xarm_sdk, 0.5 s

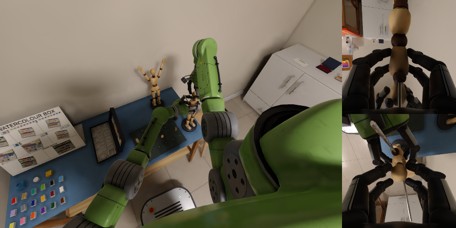R 517 -348 1085, 0 0 -100, 100 -1 0, 24, tips 18 -20 147, 18 20 147, -18 20 146, -18 -20 146. L 519 -348 1009, 27 -90 -34, 96 29 0, 23, tips 19 20 146, 18 -20 146, -18 -22 145, -18 21 146. Base. Head -23 56. Camera 99 -29 1644, 52 -22 -83, -39 -92 0
right.set_servo_cartesian([517.3, -348.0, 1085.0, -179.9, 0.1, 89.4])
right.set_gripper_position(165)
right.move_thumb(18.2, -20.2, 146.7)
right.move_index(18.4, 20.3, 146.6)
right.move_middle(-18.4, 20.2, 146.5)
right.move_ring(-18.4, -20.2, 146.2)
left.set_servo_cartesian([518.6, -347.6, 1009.1, 180.0, 70.0, 106.8])
left.set_gripper_position(158)
left.move_thumb(19.0, 19.6, 145.7)
left.move_index(18.4, -19.8, 145.6)
left.move_middle(-18.4, -21.6, 145.4)
left.move_ring(-18.4, 21.3, 145.6)
base.move(0.0, 0.0, 0.0)
head.move(-22.7, 55.8)

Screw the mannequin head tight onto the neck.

right.set_servo_cartesian([518.0, -348.5, 1084.6, -180.0, 0.0, 157.3])
right.set_gripper_position(166)
right.move_index(18.4, 19.9, 146.5)
right.move_middle(-18.4, 19.5, 146.4)
right.move_ring(-18.4, -20.3, 146.2)
left.set_servo_cartesian([518.7, -348.0, 1008.7, 179.9, 70.2, 106.8])
left.set_gripper_position(59)
left.move_thumb(18.6, -6.6, 134.2)
left.move_index(18.4, 20.4, 121.7)
left.move_middle(-18.4, 20.0, 120.8)
left.move_ring(-18.4, -20.8, 119.7)
